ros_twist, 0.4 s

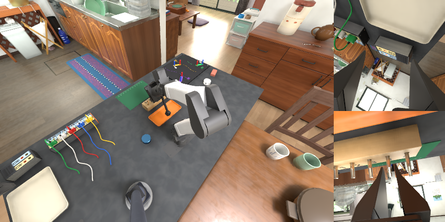R 338 -346 65, 74 4 -67, -6 100 0, 18. L 316 340 106, 60 -33 -73, 12 94 -32, 75. Camera -105 -51 638, 45 -41 -79, -68 -73 0

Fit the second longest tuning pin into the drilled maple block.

right_twist: {linear: {x: -0.022, y: 0.002, z: 0.113}, angular: {x: -0.02, y: 0.23, z: 0.01}}
right_gripper: {position: 0.033}
left_twist: {linear: {x: 0.000, y: 0.000, z: 0.000}, angular: {x: 0.00, y: 0.00, z: 0.00}}
left_gripper: {position: 0.075}
